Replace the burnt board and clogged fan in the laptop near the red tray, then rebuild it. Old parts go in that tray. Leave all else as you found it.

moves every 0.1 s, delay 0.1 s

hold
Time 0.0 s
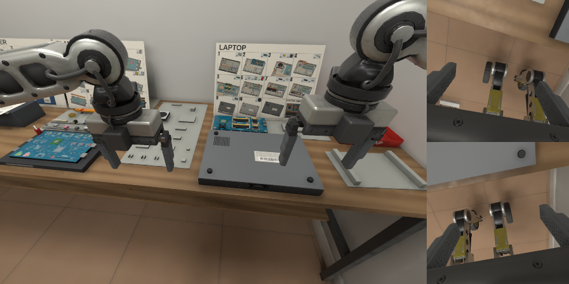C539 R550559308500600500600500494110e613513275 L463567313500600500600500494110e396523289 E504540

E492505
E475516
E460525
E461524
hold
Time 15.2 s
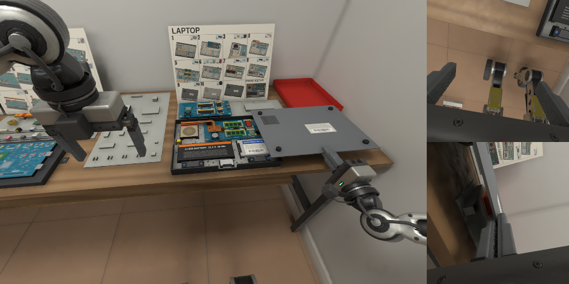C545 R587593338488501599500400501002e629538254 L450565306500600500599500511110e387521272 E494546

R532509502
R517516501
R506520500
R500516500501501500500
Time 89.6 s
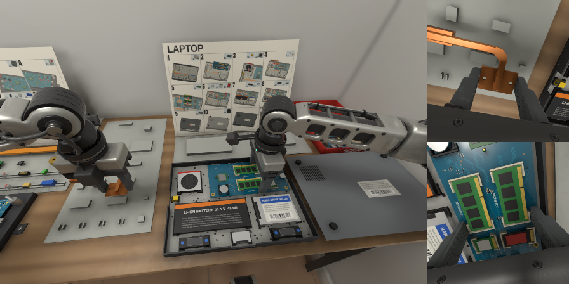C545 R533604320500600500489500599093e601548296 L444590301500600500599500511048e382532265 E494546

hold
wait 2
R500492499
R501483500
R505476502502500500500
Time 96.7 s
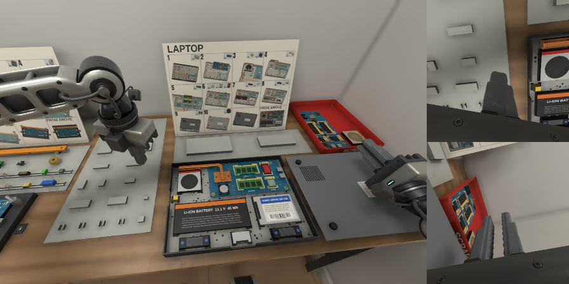C545 R600579330490500599500400500013e629537222 L455585318500600500597500476000e394530280 E494546

B487500500
B473500501
B459500501
B449500501
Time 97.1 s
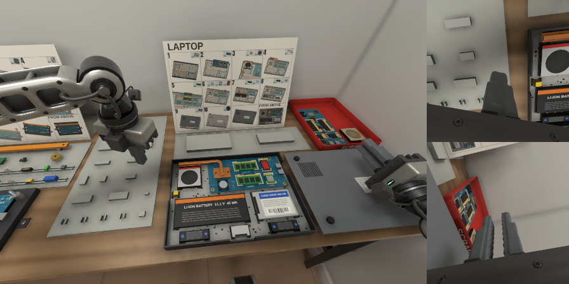C545 R600579330490500599500400500013e629537221 L455585318500600500597500477000e394530280 E494546

B442500501
B439500501
B439500501
B443500501
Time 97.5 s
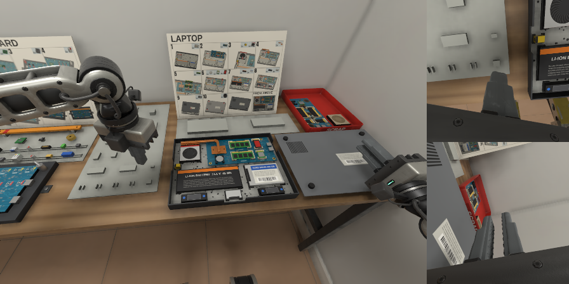C545 R600579330490500599500400500013e629537222 L455585318500600500597500477000e394530280 E494546

B451500501
B462500501
B474500501
B488500500
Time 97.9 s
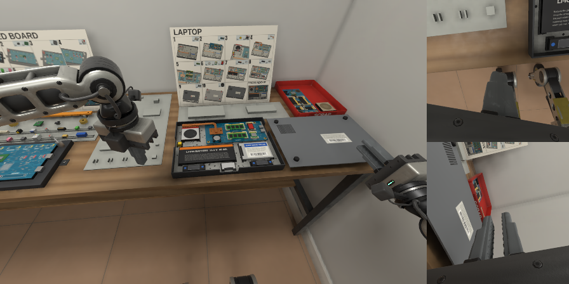C545 R600579330490500599500400500013e629537222 L455585318500600500597500477000e394530281 E494546

hold
hold
hold
hold
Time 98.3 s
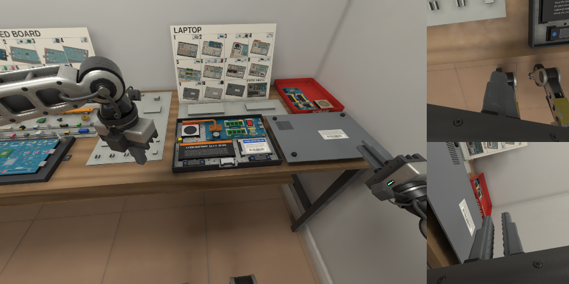C545 R600579330490500599500400500013e629537221 L455585318500600500597500477000e394530280 E494546

hold
hold
R500509499e503496512
R500519499e507489532
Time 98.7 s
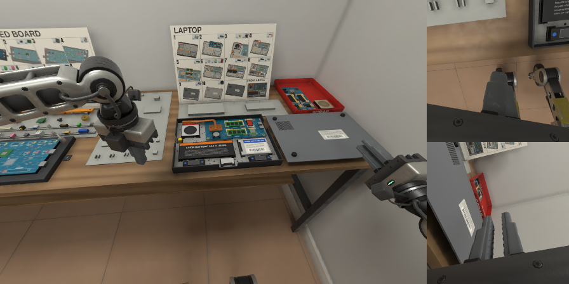C545 R601579330490500599500400500013e629537222 L455585318500600500597500477000e394530280 E494546

R501533499e509483559
R501543499500501500500
R499542502
R499533507e491513551
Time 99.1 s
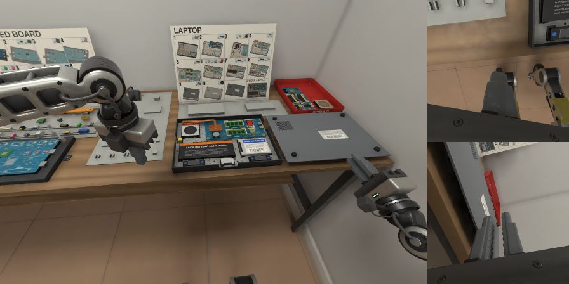C545 R601594330490500599500400500013e631532244 L455585318500600500597500477000e394530280 E494546

R499520515e493512529
R498509521e495509516
R498502520
R499500513
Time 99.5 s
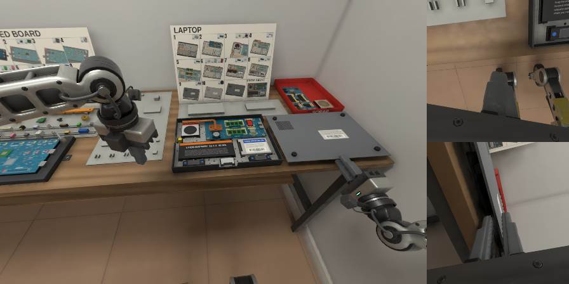C545 R600601337490499600500400499013e628536260 L455585318500600500597500477000e394530280 E494546

R500499507
R500500503
hold
hold
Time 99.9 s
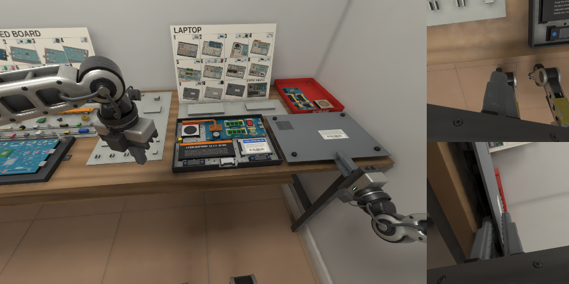C545 R600602339490500600500400500013e627537261 L455585318500600500597500477000e394530280 E494546

R500500500500500500487
hold
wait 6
R500499501
hold
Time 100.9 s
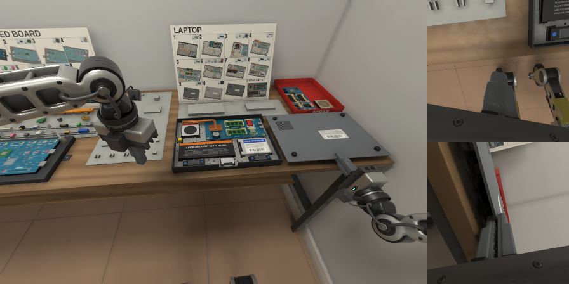C545 R600602339490500600500400500002e627537261 L455585318500600500597500477000e394530280 E494546

hold
hold
R499491500e503499488
R498482500
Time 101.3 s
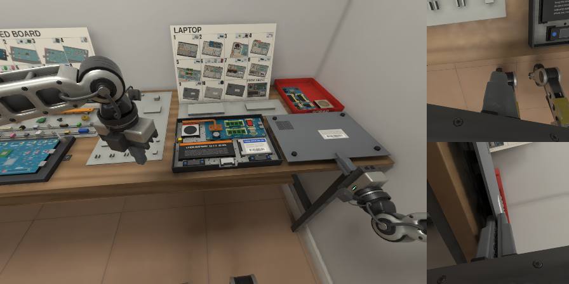C545 R600601340490500600500400500002e627537261 L455585318500600500597500477000e394530280 E494546

R493479499
R483481499501500500500
R468489498
R455495497
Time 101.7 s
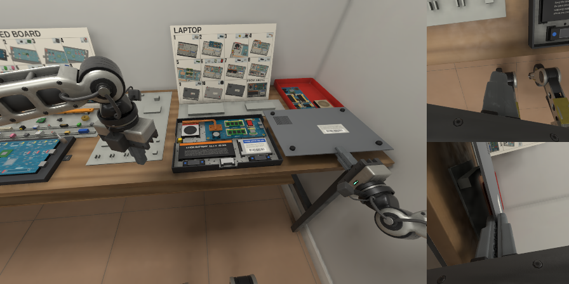C545 R595594339491502600500400502002e629534255 L455585318500600500597500477000e394530280 E494546

R446500496
R444500496
R443499495
R443499495500498500500
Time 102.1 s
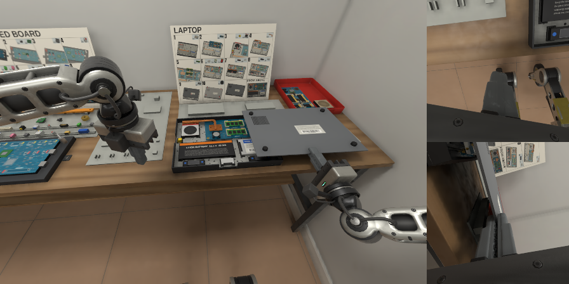C545 R572594337491501600500400501002e626540265 L455585318500600500597500477000e394530280 E494546

R443499496
R443500496
R443500496
R443499496e461528531
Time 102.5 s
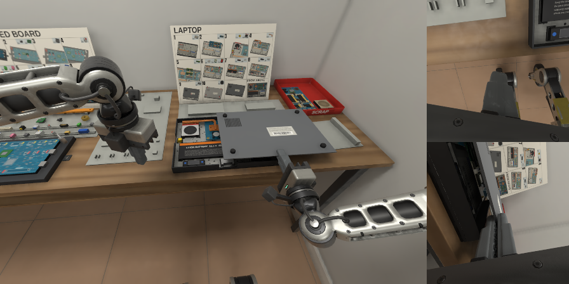C545 R547594335491503600500400502002e615552279 L455585318500600500597500477000e394530280 E494546

R444499496501498501500e457526528
R444499496e455526523
R449499496500499500500e457523518
R456499496e461518513
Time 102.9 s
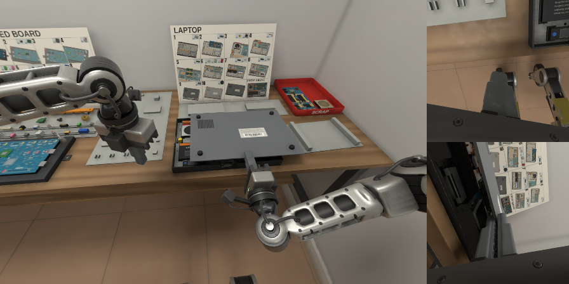C545 R523594333490503599500400503002e597564291 L455585318500600500597500477000e394530280 E494546

R470501497
R484502499
R494502500
R498501500
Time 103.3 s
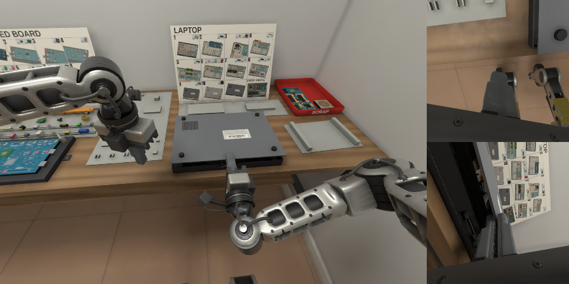C545 R512595332489503599500400503002e585570294 L455585318500600500597500477000e394530280 E494546

hold
hold
R501504499502501500500 L507500505
R500508499 L516501511
R500508501502500500500 L528502519
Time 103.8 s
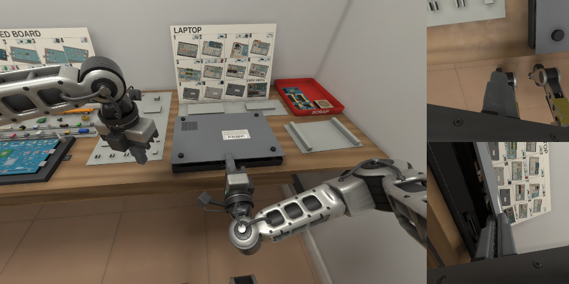C545 R512596332490503599500400503002e584571294 L456585319500600500597500477000e395530281 E494546

R500504503502500500500 L536503526
R500504502503500500500 L543503531
R500504500 L545503532
R500503500502500500500 L546503533
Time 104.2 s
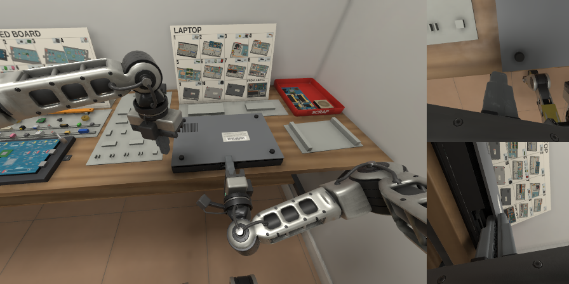C545 R512598333490501599500400501002e583572293 L471586329500600500597500477000e409531292 E494546

R500502500 L546504533501501500500
R500502499 L546504533
R500501499501500500500 L545503532
L541503529
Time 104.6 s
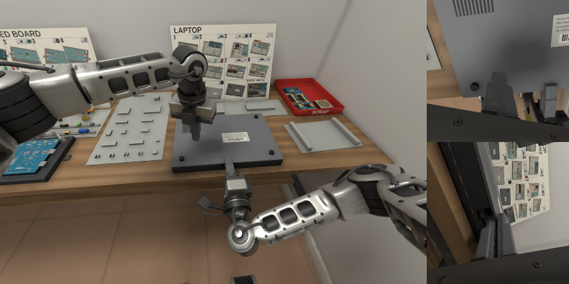C545 R512600332490499599500400499002e583573293 L490588343499600499597500476000e433531301 E494546

R500501500 L536503526
L529507522
L522513517
L513516511
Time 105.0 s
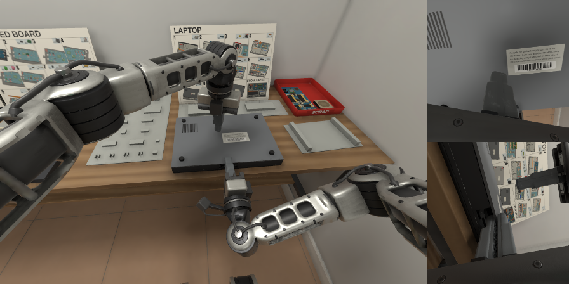C545 R512600332490499599500400499002e582573293 L506589355500600499597500476000e459532301 E494546

L506513505
L501509503
L500505501
hold
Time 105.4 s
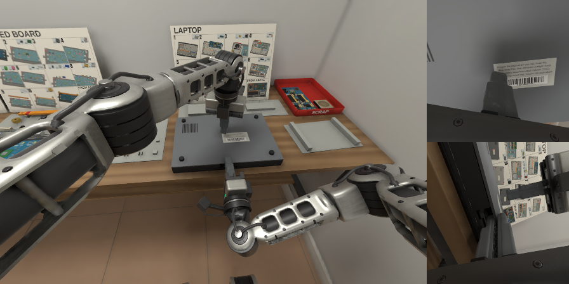C545 R512600332490499599500400499002e582573293 L510595357500600500597500476000e469534298 E494546

hold
hold
hold
L500500501
hold
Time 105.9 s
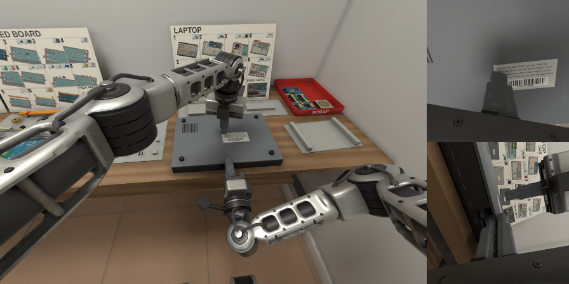C545 R512600332490499599500400499002e582573293 L510595357500600500597500476000e469535298 E494546

L500500501
hold
hold
L500506500
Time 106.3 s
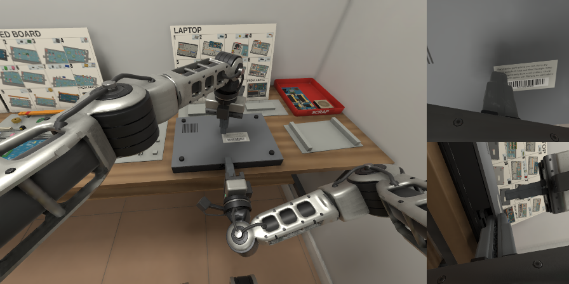C545 R512600332490499599500400499002e582573293 L509595358500600500597500476000e470535298 E494546

L500511500
L500513500499501500500
L500512499
L501512499
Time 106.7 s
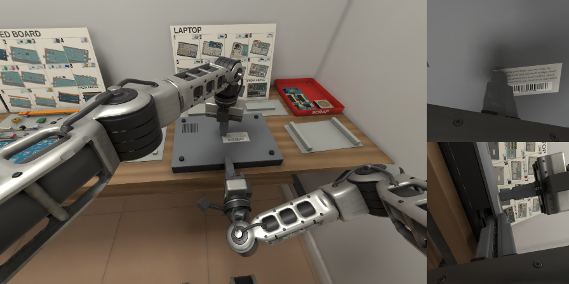C545 R512600332490499599500400499002e582573293 L509599358500600500597500475000e472536297 E494546

L500514500
L500518499500500499500
L500519499
L500512499
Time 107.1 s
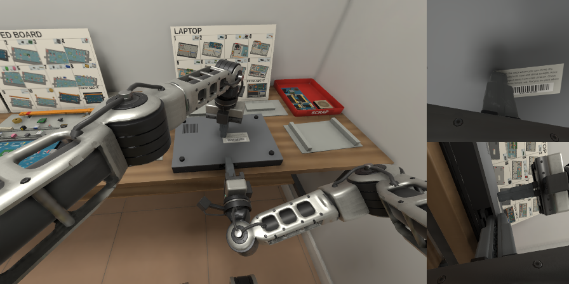C545 R512600333490499599500400499002e582573293 L509600358500600500597500475000e473537297 E494546

L500503500
L500490500
L500479500
L500480500
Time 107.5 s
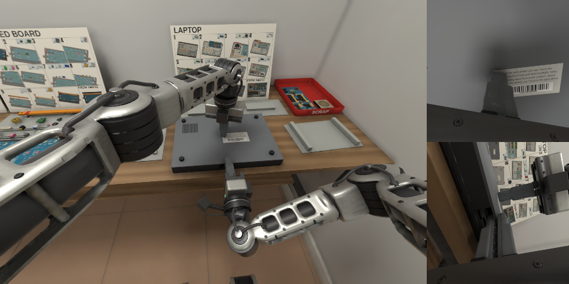C545 R512600332490499599500400499002e582573293 L509598358500600500597500475000e470536297 E494546

L500490500
hold
hold
hold
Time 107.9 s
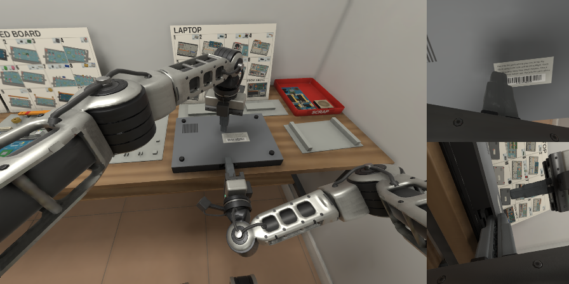C545 R512600332490499599500400499002e582573293 L509593358501600500597499475000e469533298 E494546

R500499500
R500498500
hold
hold
R500496500500500500511
R500495500
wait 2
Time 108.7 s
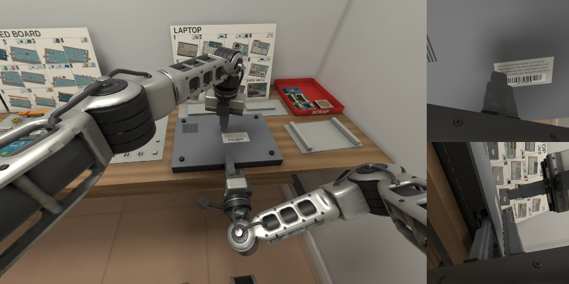C545 R512598333490500599500400500014e583572293 L510593358501600500597499475000e469533298 E494546

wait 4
R500501499
hold
hold
hold
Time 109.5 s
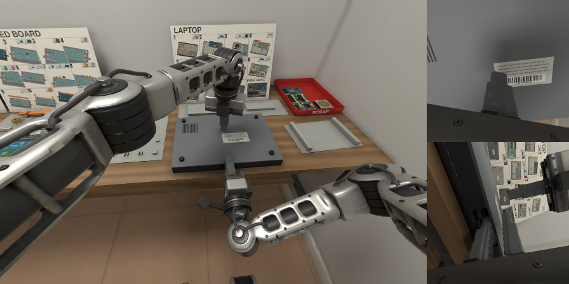C545 R512599332490499599500400499013e583572293 L510593358501600500597499475000e469533298 E494546

R501501491 L495496494500500501540
R502500482e505511488 L489492488500500501540
R504498476e509516480 L481487481500500500540
R506495474e511515478 L477484475500500499526e445498506
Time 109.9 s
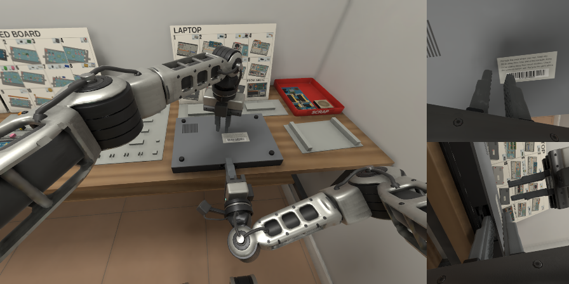C545 R512599328490499599500400499013e584574291 L507591355500600500597501475034e461533300 E494546

R512488474500500500540e517511476 L472482470
R520477477500500500540e527506472 L469479465
R523472482500501500538e529500475 L466477462
R520475486 L465476461
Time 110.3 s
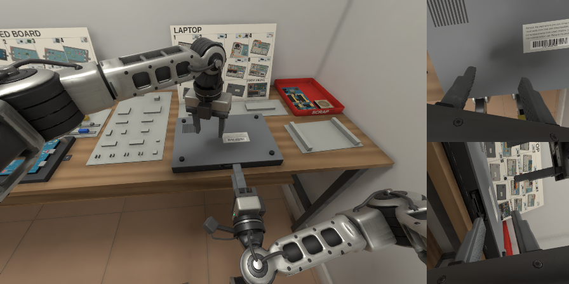C545 R518593318490500599500400500052e592579280 L496584343500600501597500475060e437531301 E494546

R512483491 L468479465
R506492496 L475483472499499501500
R503497499 L483488481
L490492489
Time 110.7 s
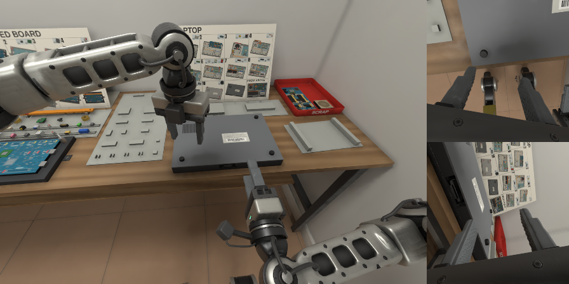C545 R524586314490500600500400500060e598577276 L483575328500600501597500475060e418528296 E494546

L495496494
L498499497
L499500499
L499500500
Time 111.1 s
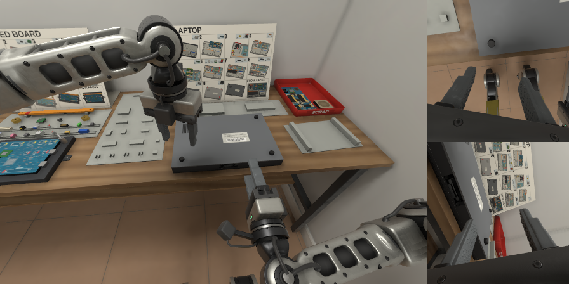C545 R524585314491500600500400500060e599577276 L480573324500600500597500476060e415527295 E494546

hold
hold
hold
hold
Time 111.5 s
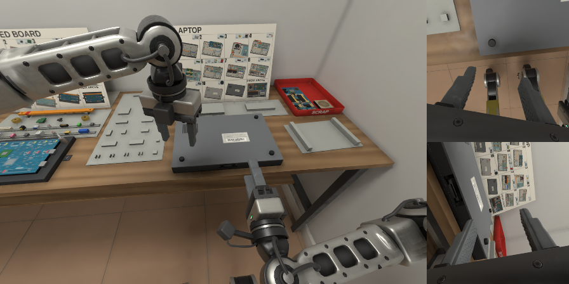C545 R524585314491500600500400500060e599577276 L480573324500600500597500476060e415527295 E494546

hold
hold
hold
hold
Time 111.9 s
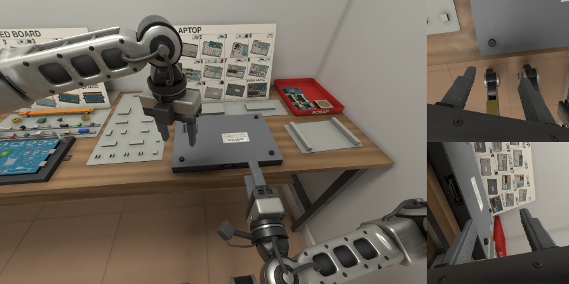C545 R524585314491500600500400500060e599577276 L480573324500600500597500476060e415527295 E494546

done
